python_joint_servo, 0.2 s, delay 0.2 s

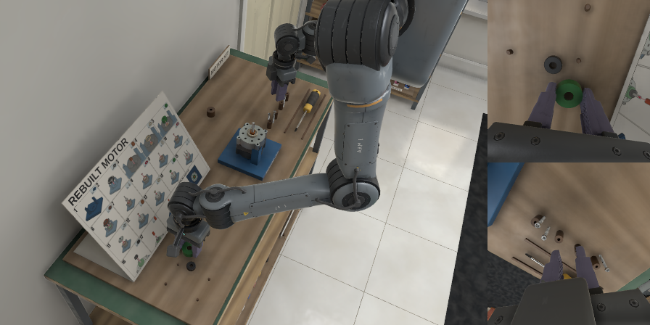R joints -23 4 -4 109 -23 -85 -22, 285 -207 103, 0 0 -100, 77 -64 0, 22. L joints -18 -3 26 94 -19 -75 -100, 277 372 37, 1 0 -100, 100 -5 1, 37. Torso joints 651. Base. Camera -37 849 1087, 23 -59 -78, -90 -44 6
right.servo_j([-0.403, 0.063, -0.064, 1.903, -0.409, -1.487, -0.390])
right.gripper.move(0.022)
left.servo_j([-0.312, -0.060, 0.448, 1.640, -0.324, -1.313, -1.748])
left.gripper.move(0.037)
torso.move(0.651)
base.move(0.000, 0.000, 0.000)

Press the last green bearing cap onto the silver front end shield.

left.servo_j([-0.383, -0.083, 0.329, 1.803, -0.288, -1.403, -1.669])
left.gripper.move(0.024)
